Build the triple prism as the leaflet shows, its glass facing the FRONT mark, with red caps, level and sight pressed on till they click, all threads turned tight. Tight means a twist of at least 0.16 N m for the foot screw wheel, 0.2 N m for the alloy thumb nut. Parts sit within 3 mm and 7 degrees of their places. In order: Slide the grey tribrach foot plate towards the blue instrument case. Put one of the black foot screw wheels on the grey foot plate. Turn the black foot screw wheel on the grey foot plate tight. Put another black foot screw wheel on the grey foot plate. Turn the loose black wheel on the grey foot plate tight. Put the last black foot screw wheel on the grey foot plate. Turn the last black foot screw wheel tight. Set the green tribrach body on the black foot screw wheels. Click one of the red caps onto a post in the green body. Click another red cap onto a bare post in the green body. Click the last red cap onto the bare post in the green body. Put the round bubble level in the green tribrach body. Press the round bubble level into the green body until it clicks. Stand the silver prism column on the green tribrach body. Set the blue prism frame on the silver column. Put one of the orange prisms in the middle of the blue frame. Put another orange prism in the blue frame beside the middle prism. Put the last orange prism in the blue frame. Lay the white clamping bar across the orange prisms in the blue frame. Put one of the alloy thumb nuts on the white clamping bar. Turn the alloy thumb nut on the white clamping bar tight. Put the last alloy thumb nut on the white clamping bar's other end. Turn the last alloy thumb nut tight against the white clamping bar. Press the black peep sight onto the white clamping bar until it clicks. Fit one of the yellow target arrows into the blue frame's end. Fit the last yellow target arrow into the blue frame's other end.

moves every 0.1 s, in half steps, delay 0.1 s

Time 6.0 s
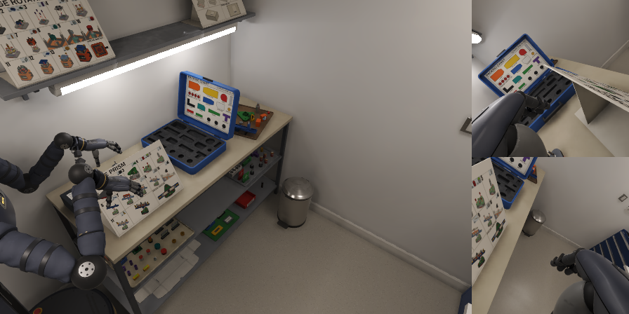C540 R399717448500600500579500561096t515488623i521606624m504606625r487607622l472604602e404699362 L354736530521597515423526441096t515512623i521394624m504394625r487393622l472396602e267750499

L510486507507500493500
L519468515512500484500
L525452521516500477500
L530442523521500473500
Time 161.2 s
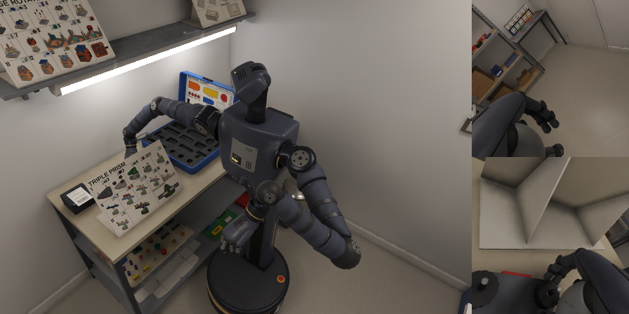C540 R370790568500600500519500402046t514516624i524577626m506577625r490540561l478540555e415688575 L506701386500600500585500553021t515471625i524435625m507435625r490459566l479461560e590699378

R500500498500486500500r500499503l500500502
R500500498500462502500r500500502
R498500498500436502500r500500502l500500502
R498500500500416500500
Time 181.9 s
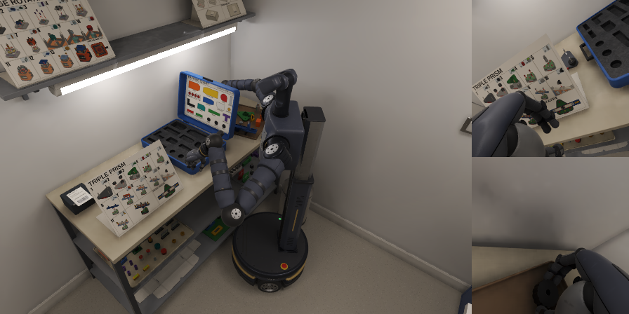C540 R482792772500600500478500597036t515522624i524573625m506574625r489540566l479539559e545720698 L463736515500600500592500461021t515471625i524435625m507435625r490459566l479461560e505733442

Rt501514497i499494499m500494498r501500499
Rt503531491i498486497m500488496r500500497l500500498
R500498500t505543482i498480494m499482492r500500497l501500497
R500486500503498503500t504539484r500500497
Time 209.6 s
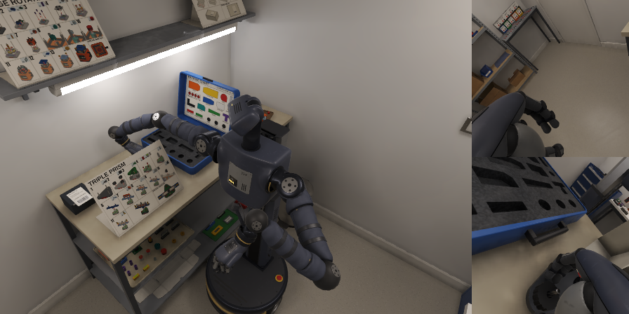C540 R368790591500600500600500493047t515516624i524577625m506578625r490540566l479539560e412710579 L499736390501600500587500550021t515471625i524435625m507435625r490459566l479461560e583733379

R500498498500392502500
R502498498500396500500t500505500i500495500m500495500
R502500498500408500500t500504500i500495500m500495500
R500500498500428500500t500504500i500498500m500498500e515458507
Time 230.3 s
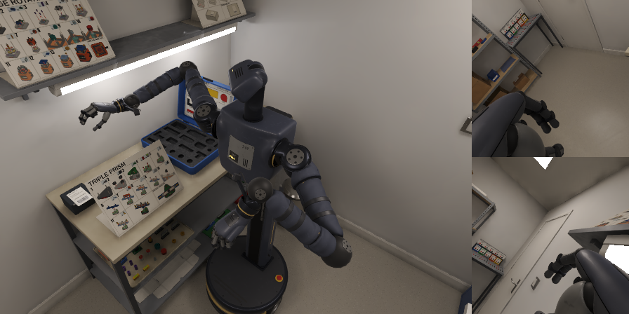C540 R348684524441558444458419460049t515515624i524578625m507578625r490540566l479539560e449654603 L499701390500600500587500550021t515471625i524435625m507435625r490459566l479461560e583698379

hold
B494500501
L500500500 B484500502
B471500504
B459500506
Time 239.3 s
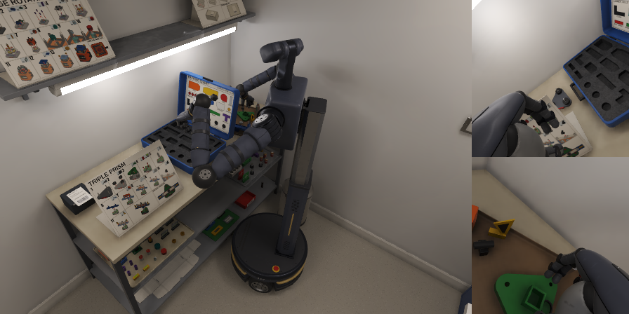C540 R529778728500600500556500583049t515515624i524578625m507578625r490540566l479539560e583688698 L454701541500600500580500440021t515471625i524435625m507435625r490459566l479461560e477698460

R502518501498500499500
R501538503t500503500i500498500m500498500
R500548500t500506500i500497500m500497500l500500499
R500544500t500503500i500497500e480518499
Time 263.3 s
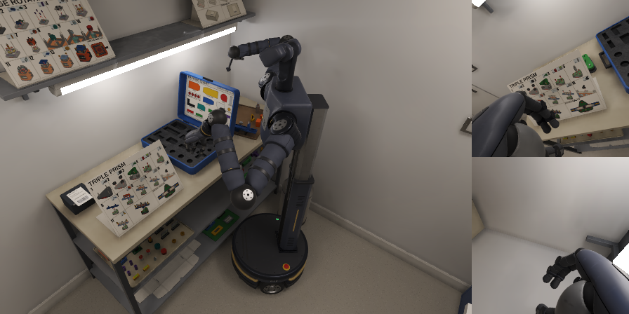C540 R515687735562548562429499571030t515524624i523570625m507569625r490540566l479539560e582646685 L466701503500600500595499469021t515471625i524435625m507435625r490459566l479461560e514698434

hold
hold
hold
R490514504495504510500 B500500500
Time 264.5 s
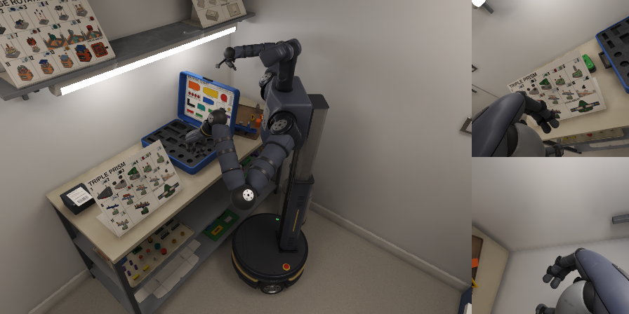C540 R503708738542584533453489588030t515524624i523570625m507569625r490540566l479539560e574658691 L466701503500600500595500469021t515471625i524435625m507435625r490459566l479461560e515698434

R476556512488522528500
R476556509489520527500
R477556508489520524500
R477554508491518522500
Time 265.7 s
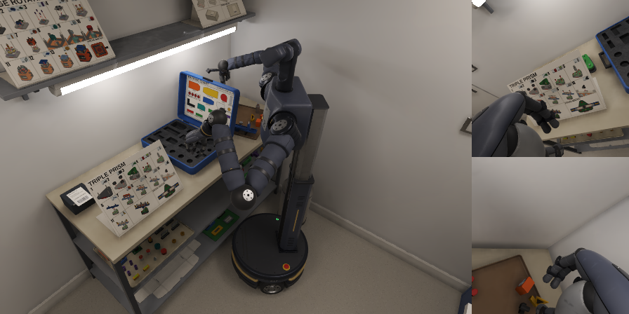C540 R487740741512599508489494599030t515524624i523570625m507569625r490540566l479539560e560668695 L466701503500600500595500469021t515471625i524435625m507435625r490459566l479461560e515698434

R472548502495506510500
R466558502497508511500
R460568499497508511500
R460572499497508511500
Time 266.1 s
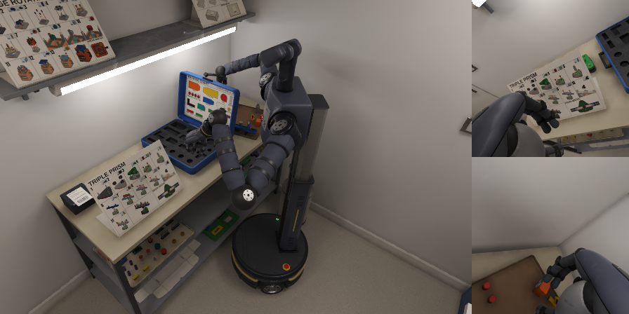C540 R479754741503600504495496600030t515524624i523570625m507569625r490540566l479539560e551674695 L466701503500600500595500469021t515471625i524435625m507435625r490459566l479461560e515698434

R466570499498508510500
R472566499498508507500
R479564501501508504500
R484566501504508502500
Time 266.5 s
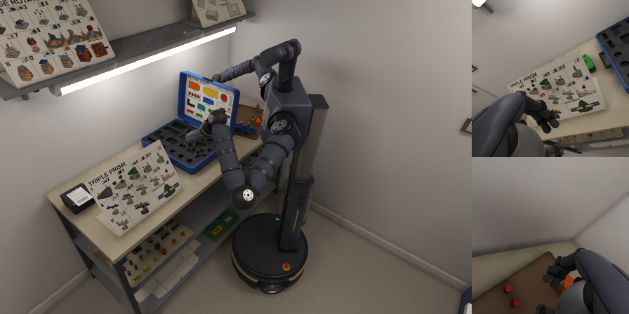C540 R473769741498600503501497600030t515524624i523570625m507569625r490540566l479539560e541682694 L466701503500600500595500469021t515471625i524435625m507435625r490459566l479461560e515698434

R487564501504508499500e452536487
R490558498506508497500
R493546498509508497500
R500528497506504497500
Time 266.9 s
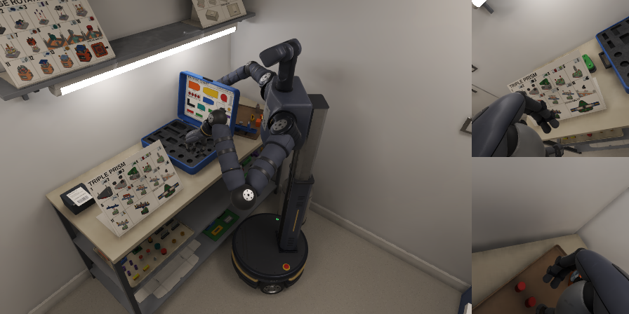C540 R471780741499600506507494600030t515524624i523570625m507569625r490540566l479539560e534688692 L466701503500600500595500469021t515471625i524435625m507435625r490459566l479461560e515698434

hold
hold
hold
hold
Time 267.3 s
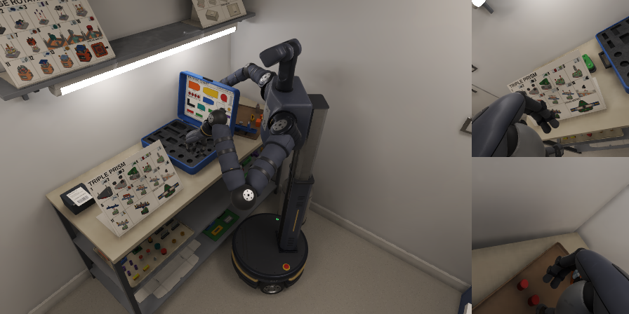C540 R471782741500600508508492599030t515524624i523570625m507569625r490540566l479539560e532690691 L466701503500600500595500469021t515471625i524435625m507435625r490459566l479461560e515698434

hold
R499500501
hold
R500500500
hold
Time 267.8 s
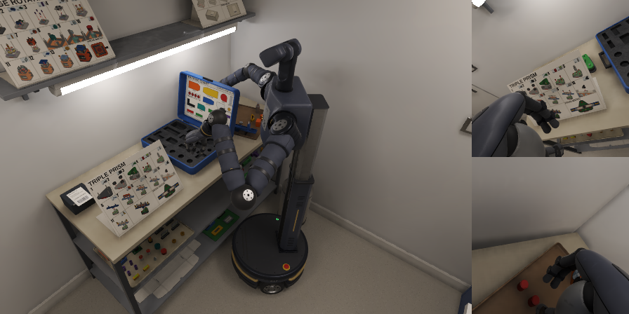C540 R471782741500600508508492599030t515524624i523570625m507569625r490540566l479539560e532690691 L466701503500600500595500469021t515471625i524435625m507435625r490459566l479461560e515698434

hold
R501520499501500499500
R503540497t500503500i500497500m500498500
R502548496t501506499l500500499
R500542500t500503500m500497500l501500500
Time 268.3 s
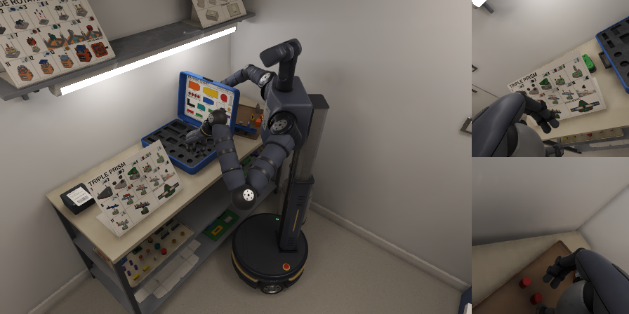C540 R471788741501600508508492599028t515525624i523568625m506568625r490540566l479539560e529694689 L466701503500600500595500469021t515471625i524435625m507435625r490459566l479461560e515698434

R500526500t500504500i500495500m500496500
Rm500496500
Rt500503500i500495500m500496500
Rt500503500i500495500m500496500
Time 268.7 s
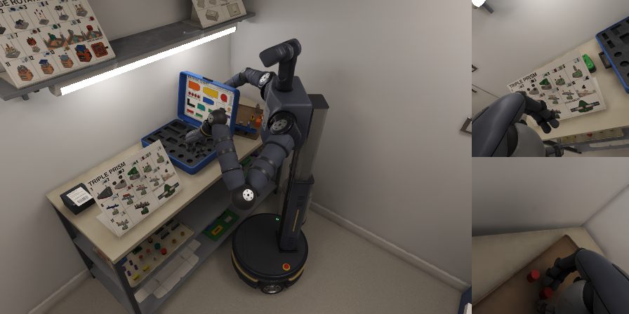C540 R471792741501600508508492599018t515530624i523563625m506564625r490540566l479539560e528697688 L466701503500600500595500469021t515471625i524435625m507435625r490459566l479461560e515698434

R500500500t500503500i500495500m500496500
Rt500503500i500495500m500495500
Rt500503500i500496500m500495500
Rt500501500
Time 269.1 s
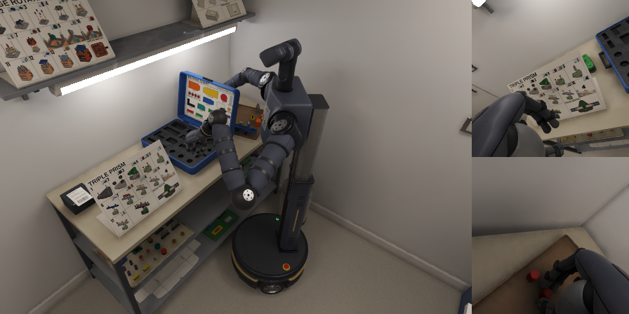C540 R471792741501600508508492599011t515533624i524558625m506559625r490540566l479539560e528697688 L466701503500600500595500469021t515471625i524435625m507435625r490459566l479461560e515698434

Rt500508497i499496498m500497498r500500499l500500499
Rt501518494i498492497m499494496r500500497l500500498
Rt502525490i498490495m499491494l500500497
R500498500i498490496m499490495r500500497
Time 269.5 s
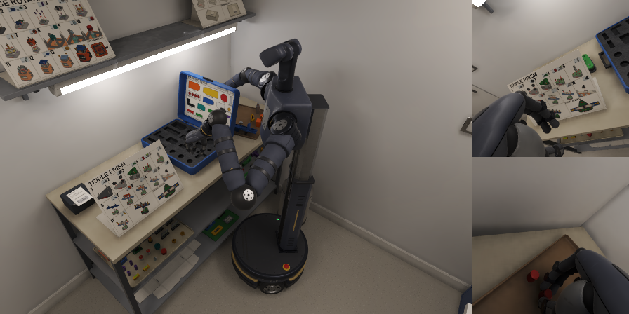C540 R471792741501600508508492599007t515535624i523556625m506557624r490540564l479539558e528697688 L466701503500600500595500469021t515471625i524435625m507435625r490459566l479461560e515698434

R500484500499500501500t502519493m500491496r500500497l501501497
R503464500498502504500t501514495i498492497m500492497r500500497
R508434500497506508500r500500497l501501498
R514410498497508514500r500500497l500500498
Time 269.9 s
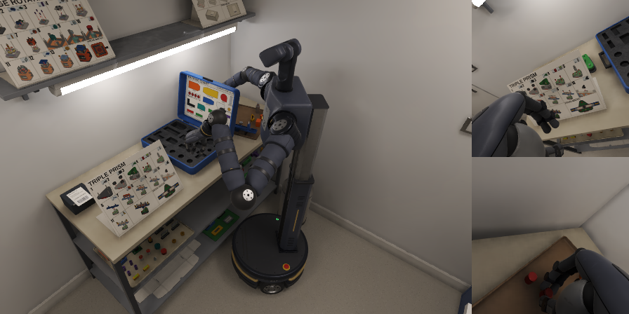C540 R471787741499600507509493599006t515536623i523556625m506558625r490540561l479540555e532691690 L466701503500600500595499469021t515471625i524435625m507435625r490459566l479461560e515698434

R527392497498508515500t502516494i499491497l500500498
R534382496499510517500t502519493i498490496m499490495r500501497l500500498
R543380493501510516500t502521492i498489496m499489495l500501498
R544384489502510514500t502522491i497488495
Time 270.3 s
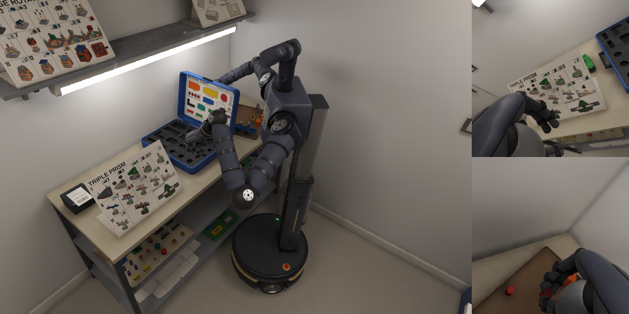C540 R475767740489599507515495599006t515536623i524556625m506558625r490540558l479540553e544680694 L466701503500600500595499469021t515471625i524435625m507435625r490459566l479461560e515698434

R540398487504510513500r499501499
R534410487504510513500l500501499e567464495
R527422488505508512500e554472493
R522432488507508510500r500502499e547474492
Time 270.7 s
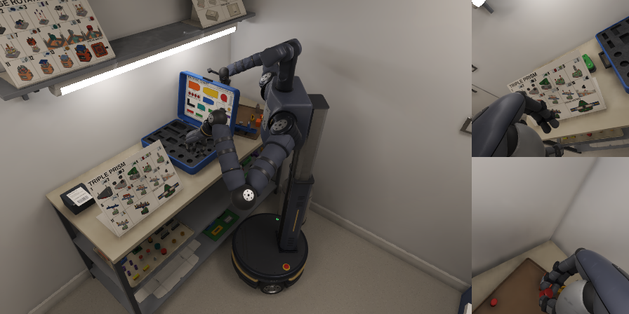C540 R484742738478597512524493597006t515536623i523556625m506557625r490541556l478541551e564666694 L466701503500600500595499469021t515471625i524435625m507435625r490459566l479461560e515698434

R520432487507508510500e543474490
R520428484508508512500e544476489
R520416481512510516500e546478487
R522404480516510520500t502521492e549482485
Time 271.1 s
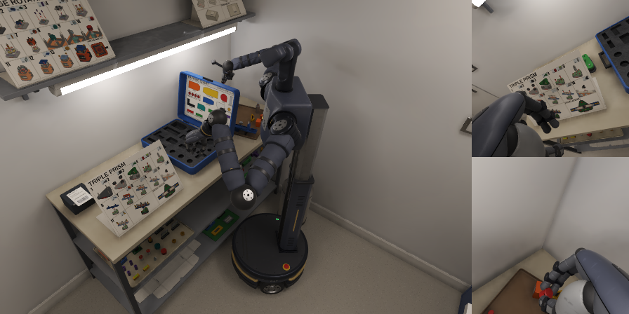C540 R488729735472594518529490595006t515536623i523556625m506557625r490543556l478542551e570662693 L466701503500600500595499469021t515471625i524435625m507435625r490459566l479461560e515698434

R525390477519512523500
R526384475522514526500
R526386475524514529500
R526396478524512529500t501520492i498489496e545494480
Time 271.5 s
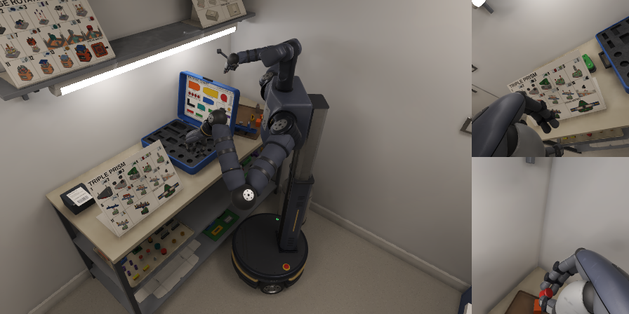C540 R493703730457583537542482589006t515536624i523556625m506557625r490543556l478542551e584657687 L466701503500600500595500469021t515471625i524435625m507435625r490459566l479461560e515698434

R520420484519508523500e536504486
R513448488514506517500e524502491
R506474495t502519493m500490495
Rt501515494i499491496m500492496
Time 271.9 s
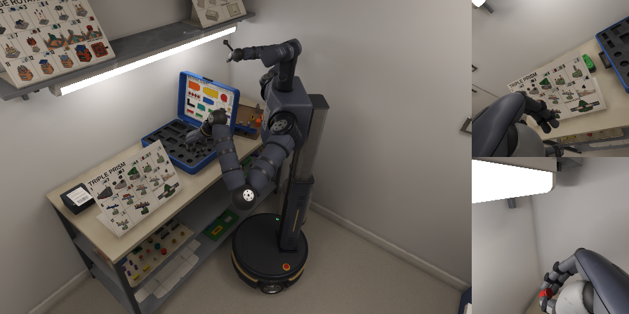C540 R497687727448569549550478584006t515536624i523556625m506557625r490543556l478542551e589657685 L466701503500600500595500469021t515471625i524435625m507435625r490459566l479461560e515698434

R499502501500500500500t501515495i499492497
hold
Rt501516494
hold
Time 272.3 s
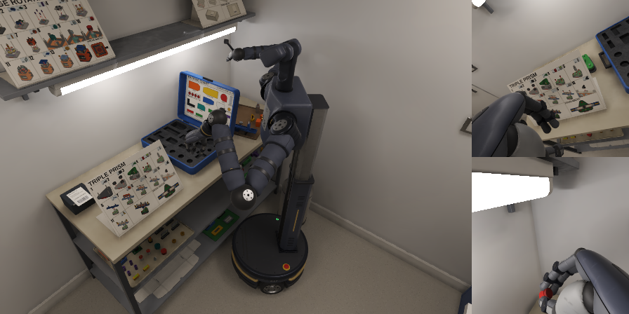C540 R497687728448569550550478584006t515535624i524555625m506557625r490543556l478542551e589657685 L466701503500600500595500469021t515471625i524435625m507435625r490459566l479461560e515698434

B500500506
B500500515
Rt502517494i498491497m499491496 B500500527
R497498497 L500500497 B500500538
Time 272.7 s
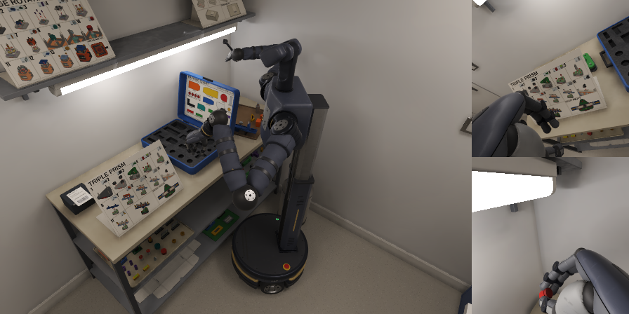C540 R492687726446569548548478585006t515536624i524556625m506557625r490543556l478542551e584657686 L468701500500600500596499472021t515471625i524435625m507435625r490459566l479461560e520698432

B500500548
L502500496 B500500557
B500500564
R499500498 B500500570
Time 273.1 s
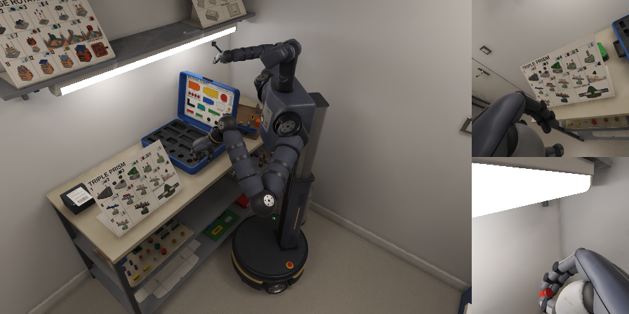C540 R471687714441569541537478590006t515536624i524555625m506557625r490543556l478542551e569657686 L476701487500600500599499484021t515471625i524435625m507435625r490459566l479461560e534698426

Rt501513496i498493497m500493497 B500500575
B500500578
R501498497m500494497 B500500580
R501498497500498500500 B500500580
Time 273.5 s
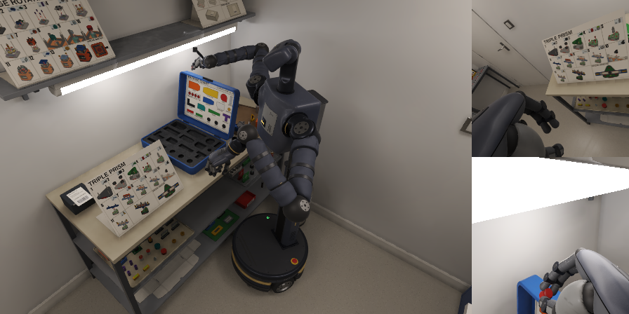C540 R436687683432569525514478597006t515535624i523555625m506557625r490543556l478542551e533657680 L496701465500600500600500509021t515471625i524435625m507435625r490459566l479461560e572698420

L502500499 B500500579
B500500576
B500500572
B501500565
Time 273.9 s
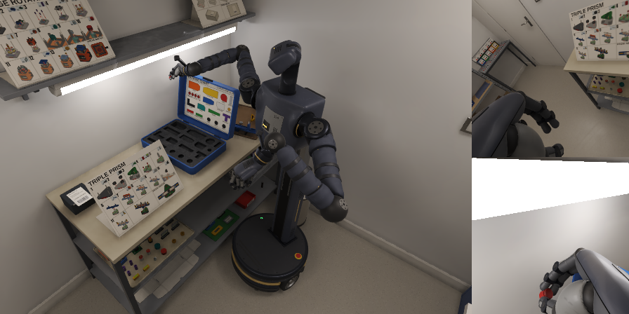C540 R410687648429569508490478597006t515535624i523555625m506557625r490543556l478542551e507657668 L520701449500600500595500532021t515471625i524435625m507435625r490459566l479461560e604698424

R500500502 B501500558
L498500500 B500500549
B500500540
R502500504 B500500529
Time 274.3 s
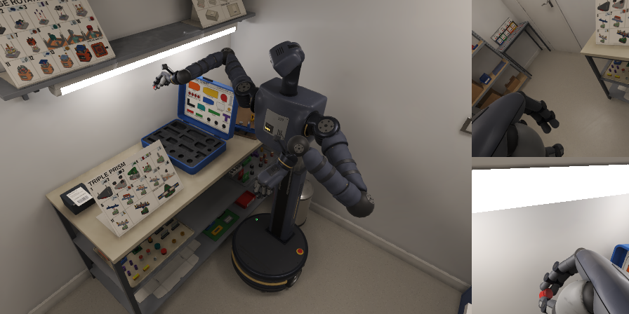C540 R397687620428569496474478594006t515535624i523555625m506557625r490543556l478542551e491657656 L538701442500600500588500547021t515471625i524435625m507435625r490459566l479461560e623698430

R502500504 B500500519
L498500502
R500500504
hold
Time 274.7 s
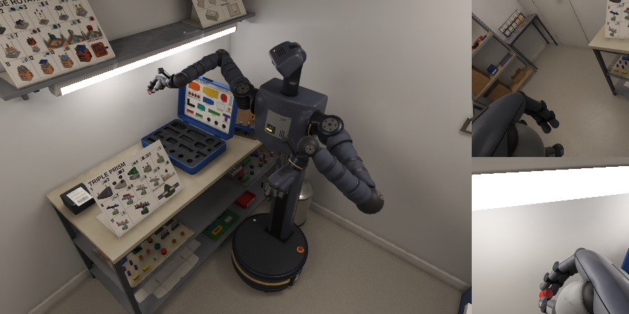C540 R395687611428569493470478593006t515535624i523555625m506557625r490543556l478542551e488657653 L544701440500600500586500551021t515471625i524435625m507435625r490459566l479461560e628698431

hold
hold
hold
R502500498500502500500
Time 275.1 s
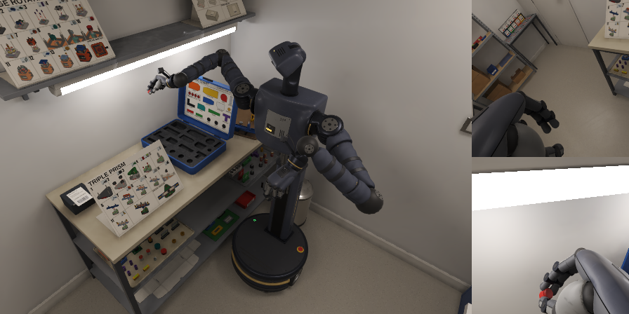C540 R395687612428569493470478593006t515535624i523555625m506557625r490543556l478542551e488657654 L543701441500600500586500551021t515471625i524435625m507435625r490459566l479461560e627698431

hold
R500500500
hold
R500502500498500500500
R498516498492506495500
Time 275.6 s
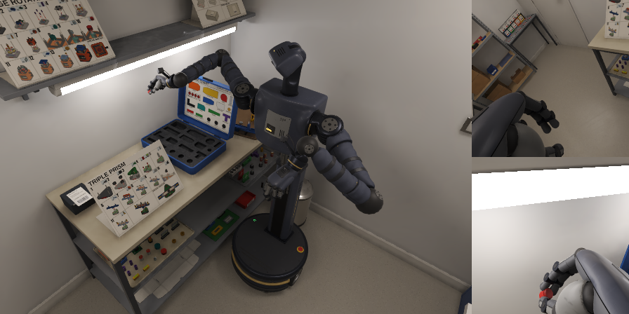C540 R395687612428569494471478593006t515535624i523555625m506557625r490543556l478542551e488657653 L543701441500600500586500551021t515471625i524435625m507435625r490459566l479461560e627698431

R494532495483512490500
R487556493471520483500
R483574488462528476500
R485582485458534474500
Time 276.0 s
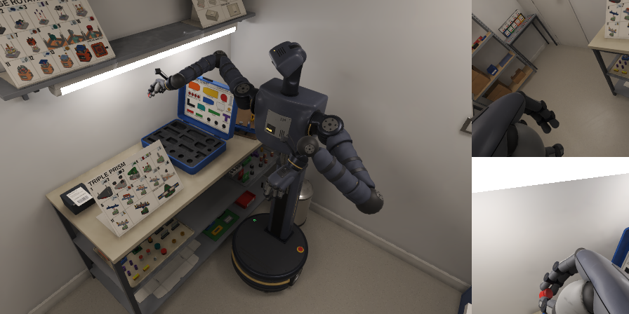C540 R394696611434574490480496598006t515535624i523555625m506557625r490543556l478542551e481660651 L543701441500600500586500551021t515471625i524435625m507435625r490459566l479461560e627698431

R488582483458538474500t501517494m500493497
R492576481462540476500t501516494m500494497e450532473
R494570479464540476500t502518494i498492497m500493497
R494564479468542479500t502518493m500492496
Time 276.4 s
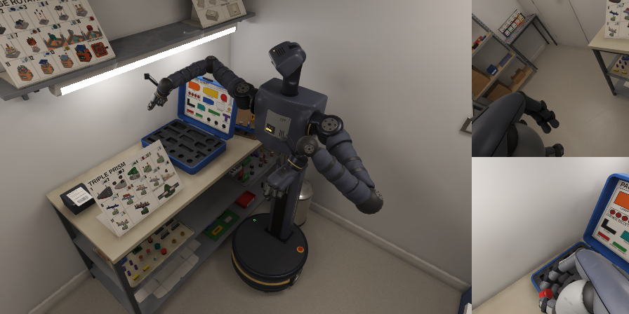C540 R392712607443581484506524597006t515535624i523556625m506557625r490543556l478542551e473665647 L543701441500600500586500551021t515471625i524435625m507435625r490459566l479461560e627698431

R496560480472544479500t502521492i498490496m499490495
R498556480474544479500t502520492
R498550480476542482500
R498544482479542484500
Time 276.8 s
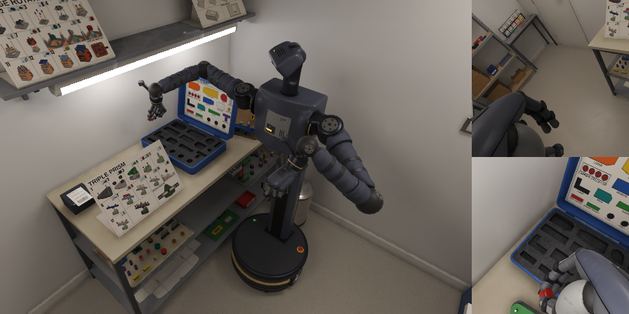C540 R391726602452586482545541579006t515536624i523556625m506557625r490543556l478542551e462670639 L543701441500600500586500551021t515471625i524435625m507435625r490459566l479461560e627698431

R500540482483540486500
R500536482485538487500
R500534482485538487500t501516494i498491496m500492496
R500530484487536487500t501513496i499493497m500493497
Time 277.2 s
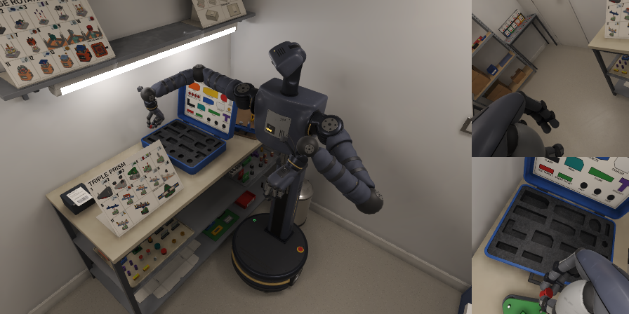C540 R391735598456589485570544557005t515536623i523556625m505557625r490543556l478542551e457673634 L543701441500600500586500551021t515471625i524435625m507435625r490459566l479461560e627698431

R502528484489534489500t501515495i498492497
R502526484489534489500t501513495
R500526482489534489500i498493497
R500528478489540487500
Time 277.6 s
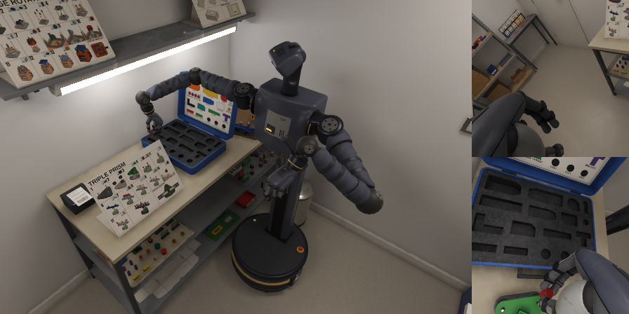C540 R391741595460591488584541535006t515536624i523556625m505557625r490543556l478542551e454674630 L543701441500600500586500551021t515471625i524435625m507435625r490459566l479461560e627698431

R501532474487546485500t501515495i499492497
R499536472486554483500t501517494i499491497
R497540470486560483500t502519493i498490497m500491496
R497542468486564481500t502521492i498489496m500490495
